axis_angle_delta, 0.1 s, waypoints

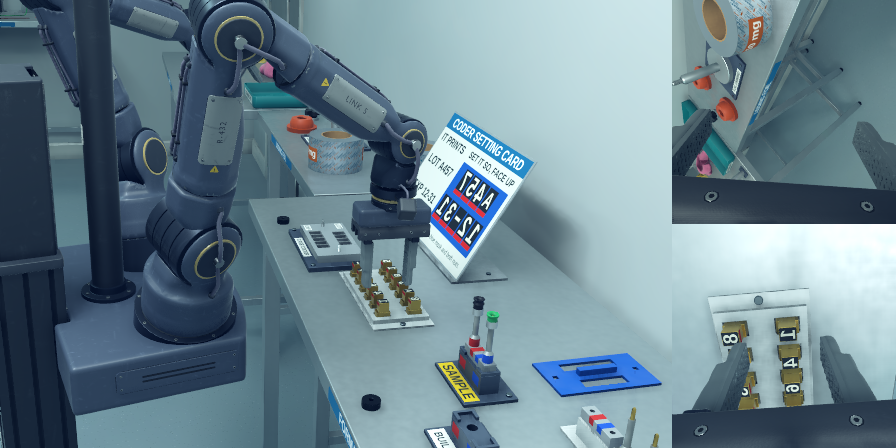R 339 -289 74, 0 0 -100, -98 21 0, 55. L 348 408 208, 58 41 -71, -74 -11 -66, 110. Base. Camera -262 -1289 602, 42 83 -36, 90 -44 4

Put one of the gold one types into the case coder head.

right position: -0.5 -0.3 -3.7; rotation: 0.28 -0.42 0.86 0.2; gripper: 2.9
left position: 0.0 0.0 0.0; rotation: -0.92 -0.28 0.27 0.9
base: 0.0 0.0 0.0
